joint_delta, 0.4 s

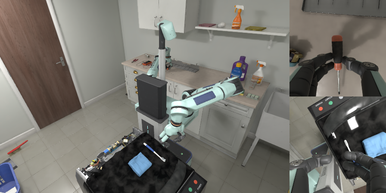R joints -69 -33 98 105 17 93 -23, -387 -348 1091, 0 16 -99, -87 49 8, 31, tips 0 -28 159, 15 26 160, -15 25 160. L joints 19 65 -8 24 -35 82 55, 808 550 952, 22 8 -97, 17 -98 -4, 20, tips 0 22 176, 15 -21 178, -15 -20 178. Torso joints 540. Camera -961 -733 1869, 59 60 -54, 69 -73 -6

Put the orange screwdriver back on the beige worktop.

R500500500500500500500499t500500500i500500500m500500500 L508535496453497517487486t500492497i500508497m500506498
